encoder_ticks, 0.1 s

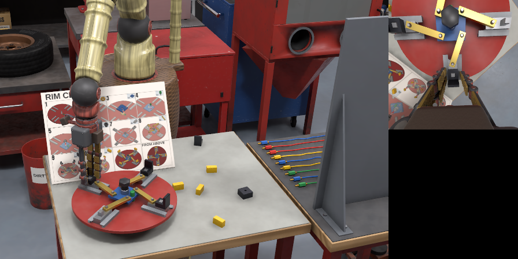R joints 31 25 33 82 0 40 -72, 557 -311 97, 0 0 -100, 66 -75 0, 38. Torso joints 312. Base. Camera 2006 -618 1041, -81 36 -47, 39 92 4
2396,2335,2418,2980,2046,2501,1230,38,312,0,0,2048

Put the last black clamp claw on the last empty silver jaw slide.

2396,2326,2414,2983,2046,2512,1230,38,312,0,0,2048
